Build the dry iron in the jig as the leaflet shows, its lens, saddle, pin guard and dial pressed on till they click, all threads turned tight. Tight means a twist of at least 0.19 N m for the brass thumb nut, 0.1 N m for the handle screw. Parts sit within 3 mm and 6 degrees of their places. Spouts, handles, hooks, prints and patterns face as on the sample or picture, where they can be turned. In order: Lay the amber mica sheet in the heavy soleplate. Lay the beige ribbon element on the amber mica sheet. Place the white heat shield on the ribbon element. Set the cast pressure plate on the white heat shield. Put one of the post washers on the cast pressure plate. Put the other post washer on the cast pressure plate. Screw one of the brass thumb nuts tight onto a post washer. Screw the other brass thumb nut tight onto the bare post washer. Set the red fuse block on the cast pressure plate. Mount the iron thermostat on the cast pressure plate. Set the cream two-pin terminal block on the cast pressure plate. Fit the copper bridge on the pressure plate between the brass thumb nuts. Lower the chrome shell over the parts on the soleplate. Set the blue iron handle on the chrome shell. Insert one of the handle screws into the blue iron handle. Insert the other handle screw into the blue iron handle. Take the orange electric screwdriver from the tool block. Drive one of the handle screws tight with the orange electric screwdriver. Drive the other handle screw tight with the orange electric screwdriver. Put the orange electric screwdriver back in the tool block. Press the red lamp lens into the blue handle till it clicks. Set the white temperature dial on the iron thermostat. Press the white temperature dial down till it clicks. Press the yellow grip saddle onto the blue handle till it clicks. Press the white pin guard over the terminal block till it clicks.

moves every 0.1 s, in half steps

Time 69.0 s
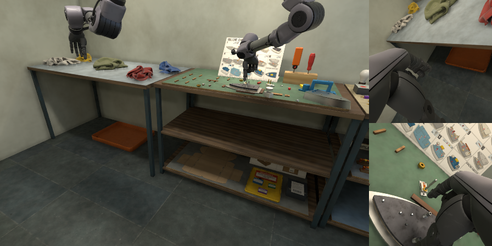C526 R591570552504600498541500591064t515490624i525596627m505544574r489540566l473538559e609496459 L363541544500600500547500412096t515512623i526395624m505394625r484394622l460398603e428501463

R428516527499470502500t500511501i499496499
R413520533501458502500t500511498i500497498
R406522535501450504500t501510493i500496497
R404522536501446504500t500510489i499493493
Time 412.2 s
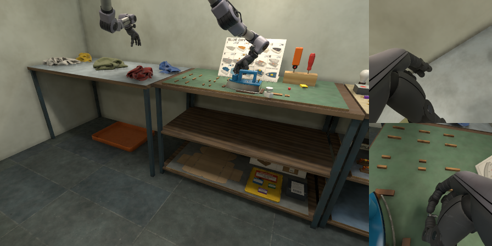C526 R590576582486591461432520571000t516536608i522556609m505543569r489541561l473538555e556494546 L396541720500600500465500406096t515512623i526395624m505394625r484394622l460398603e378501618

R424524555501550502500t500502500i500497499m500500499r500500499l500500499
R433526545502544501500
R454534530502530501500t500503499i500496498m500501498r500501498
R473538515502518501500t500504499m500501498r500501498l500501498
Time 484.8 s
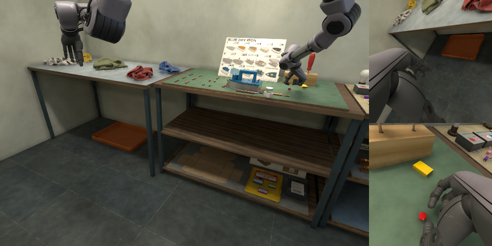C526 R658582548486594530599511513012t516527608i523565610m505544575r489540567l473538560e641497456 L381541494500600500546500411096t515512623i526395624m505394625r484394622l460398603e445501413

R502504499
R501502498500502500500
hold
hold
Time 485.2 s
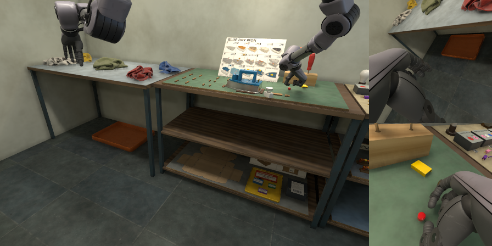C526 R658583547487594531599510512012t516527608i523565610m505544575r489540567l473538560e640497456 L381541494500600500546500411096t515512623i526395624m505394625r484394622l460398603e445501413

R501506511
R503514520
R501518519
R501518511
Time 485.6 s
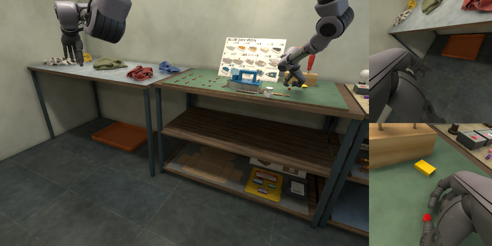C526 R659585550487594531599510512012t516527608i523565610m505544575r489540567l473538560e637499459 L381541494500600500546500411096t515512623i526395624m505394625r484394622l460398603e445501413

R501514504
R499512502
R500510500
R500508500
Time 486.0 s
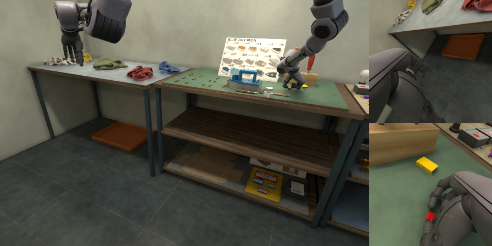C526 R659588551487594531599510512012t516527608i523565610m505544575r489540567l473538560e634501461 L381541494500600500546500411096t515512623i526395624m505394625r484394622l460398603e445501413

hold
hold
R500500500t500502500i500498500
Rt500506500i500495500
hold
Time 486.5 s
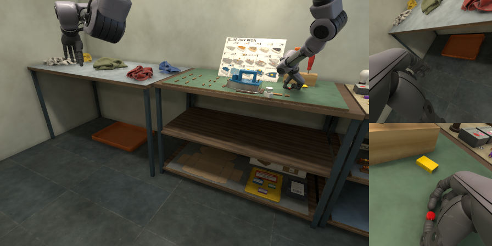C526 R659588551487594531599510512009t516529608i522563610m505544575r489540567l473538560e634501461 L381541494500600500546500411096t515512623i526395624m505394625r484394622l460398603e445501413

Ri500495500
Ri500495500
Rt500501500i500495500
Rt500498499i500499499r500500499
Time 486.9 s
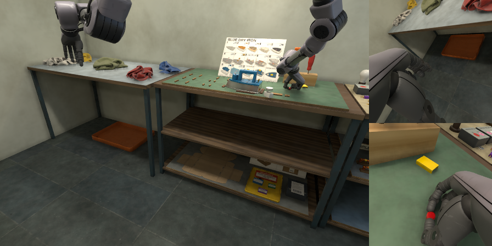C526 R659588551487594531599510512003t515532609i522558610m505544575r489540567l473538560e634501461 L381541494500600500546500411096t515512623i526395624m505394625r484394622l460398603e445501413

Rt500501498i500499498m500500497r500500497l500500498
hold
R500494500t501504499i500497499m500500497r500500497l500500497
R500488500m500500497r500500497
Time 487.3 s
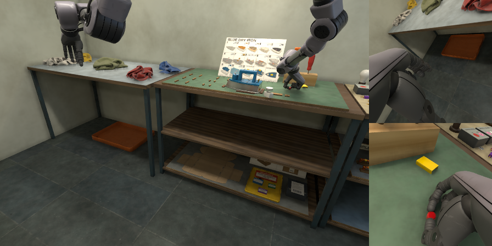C526 R659588551487594531599510512003t515533607i522558609m505544571r489540563l473538557e634501461 L381541494500600500546500411096t515512623i526395624m505394625r484394622l460398603e445501413

R500486500m500500497r500500497l500500498
R500486500m500500497l500500498
R500482500m500500497r500501498l500500498
R500480500t500503499i500496498l500501498
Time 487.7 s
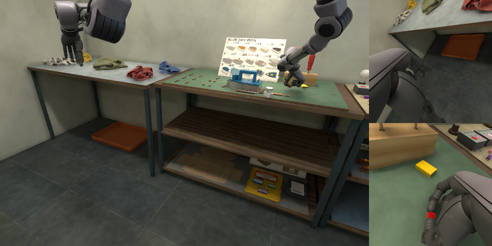C526 R659584551487594531599510512003t516533608i522558609m505544568r489541560l473538555e637499460 L381541494500600500546500411096t515512623i526395624m505394625r484394622l460398603e445501413

R502484501
R500490500
R500494500
hold
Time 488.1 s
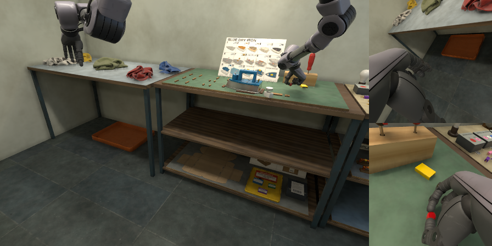C526 R659582551487594531599510512002t515533608i522557609m505544567r488541560l473539554e639498459 L381541494500600500546500411096t515512623i526395624m505394625r484394622l460398603e445501413

hold
hold
R488482499500502500500
R475462499500504500500
R461438499500508500500
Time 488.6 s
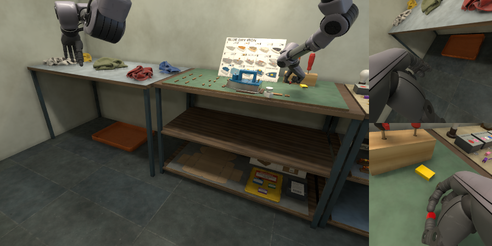C526 R656578551487594532599510510002t515533608i522557609m505544567r488541560l473539554e641497458 L381541494500600500546500411096t515512623i526395624m505394625r484394622l460398603e445501413

R449422497500514500500m500501499r500501499l500500499
R438412497500518500500t501504499r500501498
R433414495500518500500m500501498l500501499
R418426495499520502500l500501499
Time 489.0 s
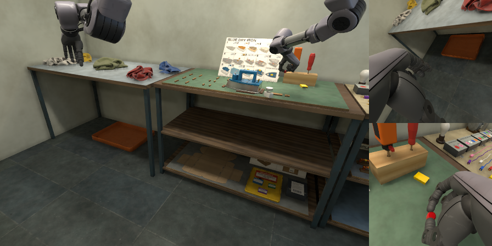C526 R646563550491594533600510500003t515533608i522557609m505545566r488542558l473539553e645493457 L381541494500600500546500411096t515512623i526395624m505394625r484394622l460398603e445501413

R404444495499522502500i499495498
R392466493498524499500
R383482493498524499500
R381496494500524500500t501503499
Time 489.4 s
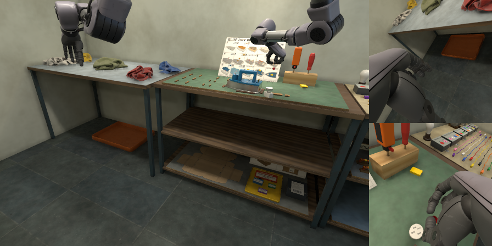C526 R623552549497594534598510482000t516536607i521553608m505545565r488542558l472540552e626506459 L381541494500600500546500411096t515512623i526395624m505394625r484394622l460398603e445501413

R383500495500522500500t500502500i500498500
R383502493500522500500t500499502i500501502m500499510r500498508l501498507
R385502493500520500500t500502502i500498502
R388508492500518500500t500504501i500498501
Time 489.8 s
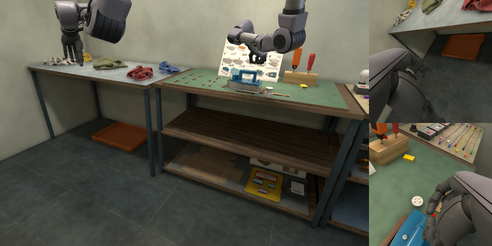C526 R599552548502594534594510467000t516537608i521553609m505544572r489540564l473538558e596514462 L381541494500600500546500411096t515512623i526395624m505394625r484394622l460398603e445501413

R404514495499516502500t500505500i500497500m500500502
R445510496t500502500i500499500r500500501
Rt500502498i500497498m500500499r500500499
R504500499t500502498m500500497r500500498l500500498
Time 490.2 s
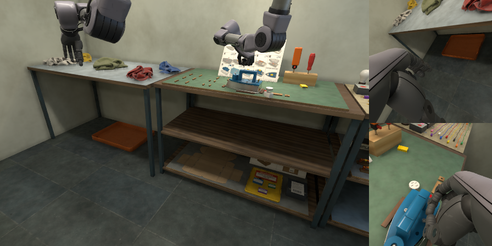C526 R586554547504594534591510460000t516540609i521551610m505544574r489540566l473538559e583514463 L381541494500600500546500411096t515512623i526395624m505394625r484394622l460398603e445501413

R502502501500500500500i500497498r500500497
Rm500500497r500500497l500500497
Rm500500497
Rm500500497r500501498l500501498
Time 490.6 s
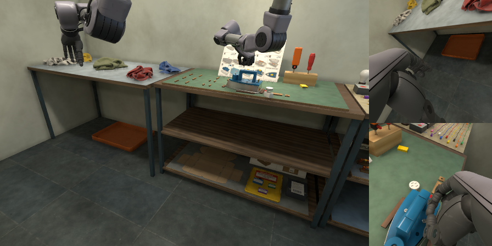C526 R587554547504594534591510460000t515540608i521550609m505544570r489540562l473538556e583514463 L381541494500600500546500411096t515512623i526395624m505394625r484394622l460398603e445501413

R510500495498496499500t501501499i500499499m500500499r500501499
R527500487496488499500t500496500i500506500m500500502r500500501l500500501
R550500477493474496500t500489502i501513501m500500505r500499504l500499504
R573500465487458494500t500488501i501514501m500500505r500499505
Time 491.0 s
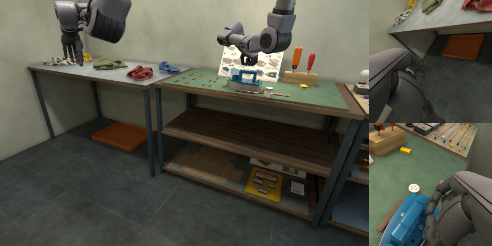C526 R592554545502595532594508468000t515536608i522556609m505544571r489540563l473538557e588515460 L381541494500600500546500411096t515512623i526395624m505394625r484394622l460398603e445501413

R585504458481444492500
R587512459480436490500t500496499
R577528466480434490500
R562550472478434491500
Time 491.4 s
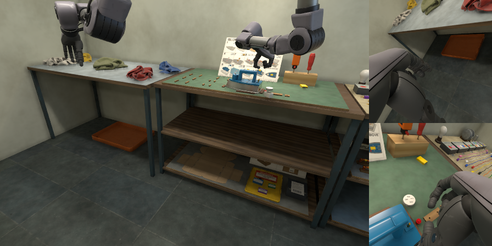C526 R609557536498598517599500512012t515527608i523565610m505544574r489540566l473537559e612512447 L381541494500600500546500411096t515512623i526395624m505394625r484394622l460398603e445501413

R548564479479440492500
R534570485483448493500
R524566488489458495500
R519558491491468495500
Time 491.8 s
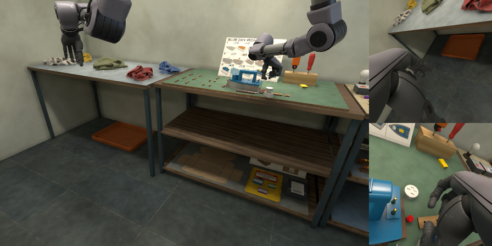C526 R617571531499600503587500549012t515527608i523565610m505544574r489540566l473537559e622509441 L381541494500600500546500411096t515512623i526395624m505394625r484394622l460398603e445501413

R514542494494478498500
R507526496496488499500
R505514497498494499500
hold
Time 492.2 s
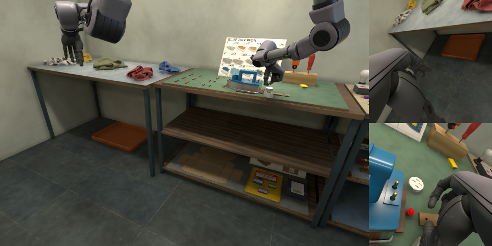C526 R619578530500600500581500558012t515527608i523565610m505544574r489540566l473537559e623508440 L381541494500600500546500411096t515512623i526395624m505394625r484394622l460398603e445501413

R502502501
hold
hold
hold
R500486500
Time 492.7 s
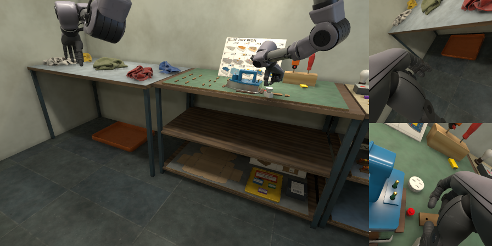C526 R619578530500600500581500558012t515527608i523565610m505544574r489540566l473537559e623508440 L381541494500600500546500411096t515512623i526395624m505394625r484394622l460398603e445501413

R500470500
R500454500
R500448500
R499450502
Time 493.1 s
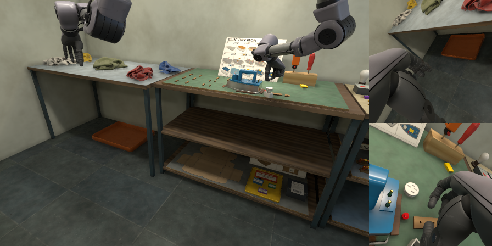C526 R619571530500600500581500558012t515527608i523565610m505544574r489540566l473537559e627506439 L381541494500600500546500411096t515512623i526395624m505394625r484394622l460398603e445501413

R500462500
R500472500
R500484500
hold
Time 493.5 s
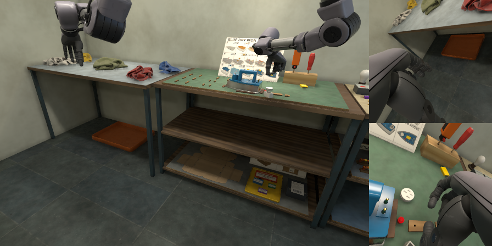C526 R619563530500600500581500558012t515527608i523565610m505544574r489540566l473537559e630504440 L381541494500600500546500411096t515512623i526395624m505394625r484394622l460398603e445501413

hold
hold
Rt500499501i500502502
Rt500493508i501510510
Rt500480515i502524516
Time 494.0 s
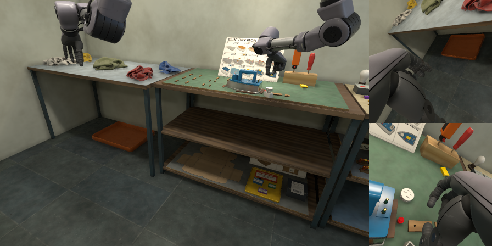C526 R619563530500600500581500558019t515523613i523572617m505544574r489540566l473537559e630504440 L381541494500600500546500411096t515512623i526395624m505394625r484394622l460398603e445501413

Rt500470514i503533512
Rt500468506i502527504
Ri501515499
hold
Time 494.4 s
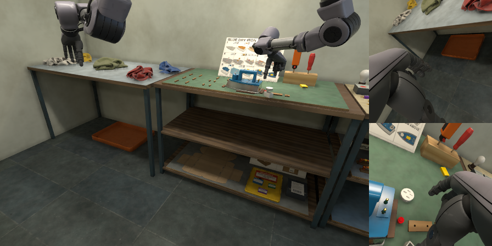C526 R619563530500600500581500558069t515490623i526604625m505544574r489540566l473537559e630504440 L381541494500600500546500411096t515512623i526395624m505394625r484394622l460398603e445501413

hold
Rt500499500
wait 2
B496501500
B484502501
B468505501
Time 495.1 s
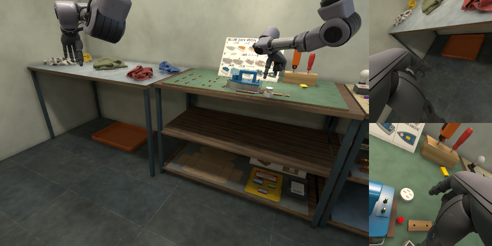C526 R619563529500600500581500558071t515488623i526605625m505544574r489540566l473537559e631504438 L381541493500600500546500411096t515512623i526395624m505394625r484394622l460398603e445501410

B455507502
B449508502
B453507502
R499498504 B463505501
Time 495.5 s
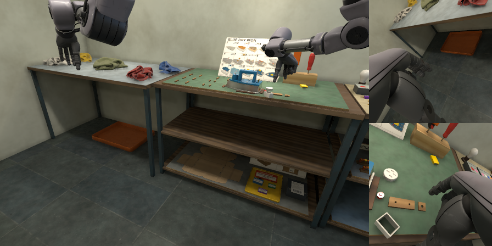C526 R626563509500600500581500559071t515488623i526605625m505544574r489540566l473537559e637504420 L387541472500600500547500412096t515512623i526395624m505394625r484394622l460398603e452501391

B480503501
hold
hold
hold
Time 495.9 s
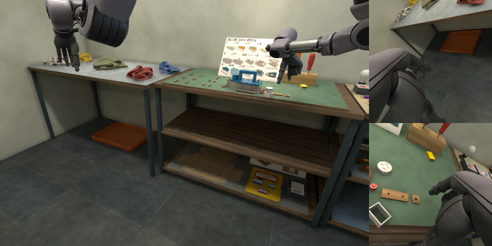C526 R627563505500600500581500559071t515488623i526605625m505544574r489540566l473537559e639504415 L389541467500600500547500412096t515512623i526395624m505394625r484394622l460398603e454501386

hold
hold
hold
hold
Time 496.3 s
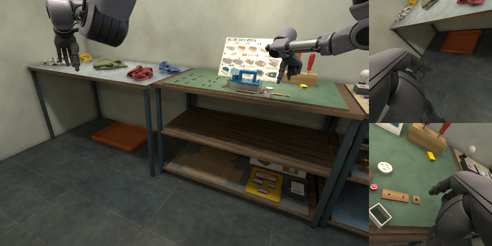C526 R627563505500600500581500559071t515488623i526605625m505544574r489540566l473537559e639504415 L389541467500600500547500412096t515512623i526395624m505394625r484394622l460398603e453501386

hold
R500502500 L500502500
R500512500e500512500 L500512500e500512500
R500530500e500530500 L500530500e500530500
R500544500e498544499 L500544500e500542500
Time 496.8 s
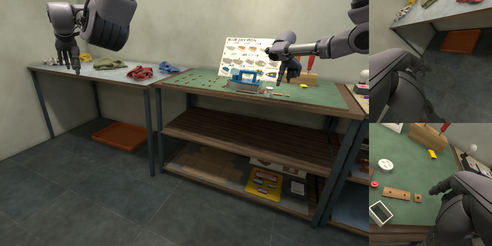C526 R627567505500600500581500559071t515488623i526605625m505544574r489540566l473537559e639507415 L389546467500600500547500412096t515512623i526395624m505394625r484394622l460398603e454504386

R500550500e498546499 L500550500e502546501
R500548500e498546499 L500548500e500544500
R500538500e502542501 L500538500e498544499
R500522500e506530502 L500522500e498530499
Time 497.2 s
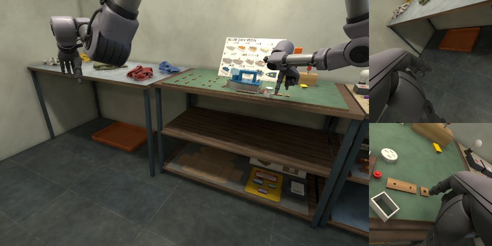C526 R627576505500600500581500559071t515488623i526605625m505544574r489540566l473537559e638517415 L389555467500600500547500412096t515512623i526395624m505394625r484394622l460398603e454514386

hold
hold
hold
hold
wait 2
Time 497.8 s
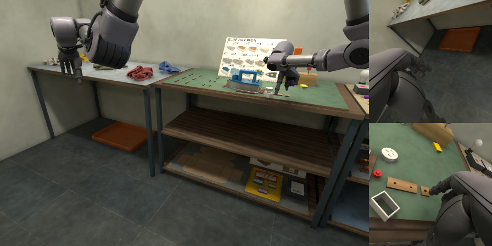C526 R627577505500600500581500559071t515488623i526605625m505544574r489540566l473537559e639518415 L389555467500600500547500412096t515512623i526395624m505394625r484394622l460398603e454515386

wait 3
R499500502t500502501
R497500518504498507500t500510502i500496501
R491500537512496516500t500513502i499493501
R491500560521492527500t500514501i499491501
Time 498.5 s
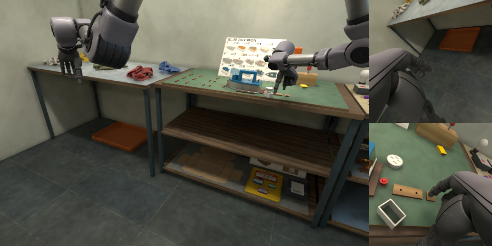C526 R625577511492600506579503561058t515498625i525599626m505544574r489540566l473537559e641517417 L389555467500600500547500412096t515512623i526395624m505394625r484394622l460398603e454515386

R487502573529490538500t500511500i499490500
R486506575531488543500t500509500i499490500
R488510569531488543500t500509500i499490500
R490516555524492532500t500510500i499490500
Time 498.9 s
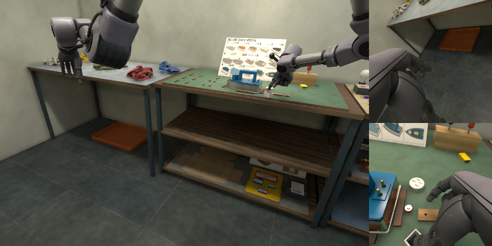C526 R622578526464590524572511568040t515510625i524586626m505544574r489540566l473537559e648512422 L389555467500600500547500412096t515512623i526395624m505394625r484394622l460398603e454515386

R491520543518494524500t500510500i499490500
R493516529512496516500t500509500i499490500
R497512518508498509500t500507500i499490500
R500506508t500507500i499489500
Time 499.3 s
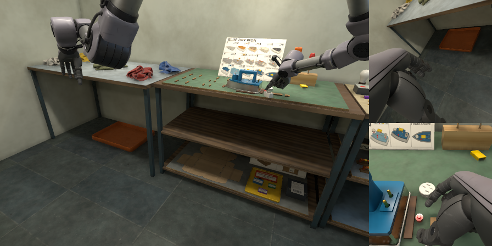C526 R621581532455584529569512571023t515521625i523573626m505544574r489540566l473537559e647513425 L389555467500600500547500412096t515512623i526395624m505394625r484394622l460398603e454515386

R499504504501500502500t500508500i500493500
Rt500504499i500494499
Rt500501499i500496499
Rt500504498i499492498m500500498r500500498l500500499
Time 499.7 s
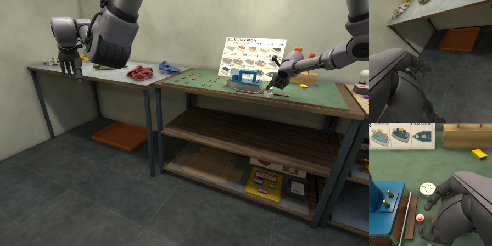C526 R620581533454584530569513571014t515526624i522566625m505544574r489540566l473537559e646513425 L389555467500600500547500412096t515512623i526395624m505394625r484394622l460398603e454515386

Rt499500500i500499500m500499500r500500499l500500501
Rt500500501m500499500l500500501
Rt500504500i500497500m500500499r500500499l500500499
Rt500501500i500502500m500501500r500500501l500500499
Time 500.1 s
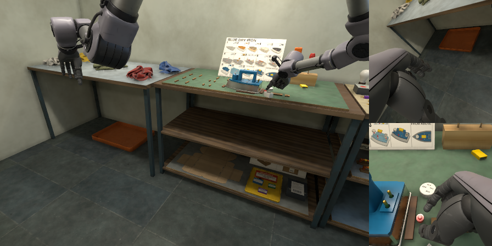C526 R620581533454584530569513571009t515528624i522562625m505543573r489540565l473538559e646513425 L389555467500600500547500412096t515512623i526395624m505394625r484394622l460398603e454515386

Rl500500499
Rm500500501l500500501
hold
hold
R493506508505498497500
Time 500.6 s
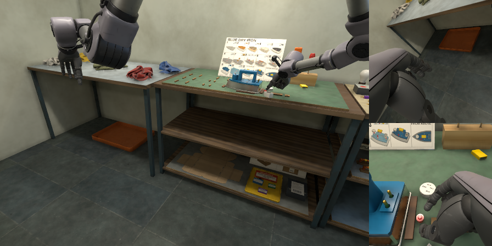C526 R620581533454584530569513571012t515528624i522566625m505544574r489540566l473537560e646513425 L389555467500600500547500412096t515512623i526395624m505394625r484394622l460398603e454515386

R487510517508498494500
R487514515506498495500
R493514510503498497500
R501512504502500499500
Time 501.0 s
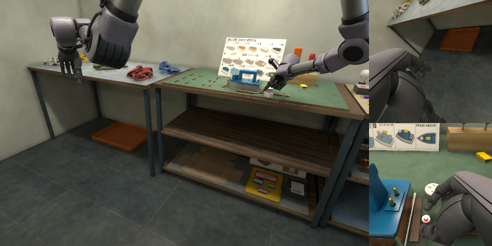C526 R618584536456584532568507573012t515528624i522566625m505544574r489540566l473538560e641517426 L389555467500600500547500412096t515512623i526395624m505394625r484394622l460398603e454515386

R499510502
R500508500
R500506500
R500504500
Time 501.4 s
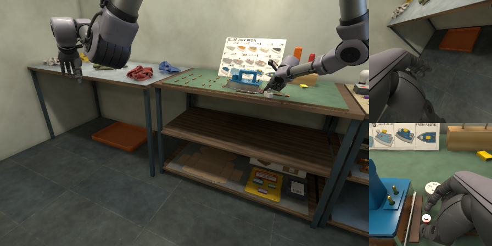C526 R618585536456584533569507572012t515527624i522566625m505544574r489540566l473538560e640517426 L389555467500600500547500412096t515512623i526395624m505394625r484394622l460398603e454515386

hold
hold
R501492498
R502476499
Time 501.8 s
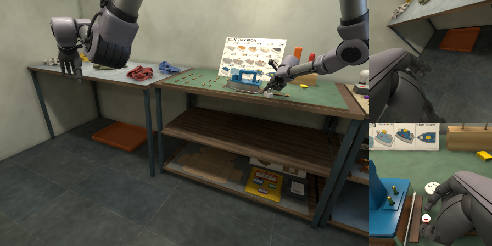C526 R619585536456584533569507572012t515527624i522566625m505544574r489540566l473538560e640517426 L389555467500600500547500412096t515512623i526395624m505394625r484394622l460398603e454515386

R509462496
R514454494
R512462493
R507476496
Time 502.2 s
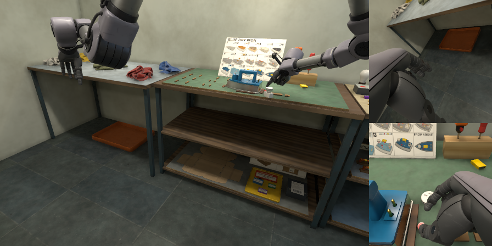C526 R621576534457584533569507572012t515527624i522566625m505544574r489540566l473538560e648512425 L389555467500600500547500412096t515512623i526395624m505394625r484394622l460398603e453515386

R502490499
hold
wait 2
Rt500499501i500502501
Rt500491502i501509502
